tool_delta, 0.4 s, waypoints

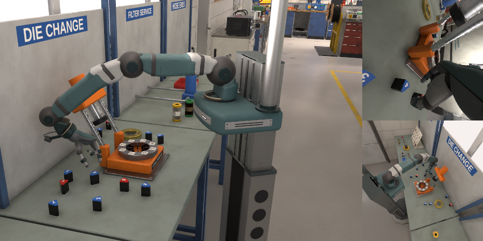R -325 660 1273, 41 81 -42, 63 8 77, 29, tips 15 17 124, 15 77 125, 7 44 74. Base. Camera 754, 1 35 94, 100 -3 0

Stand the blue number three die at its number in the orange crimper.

R501498497502501498499t500500500i500500500m500500499 B500500500
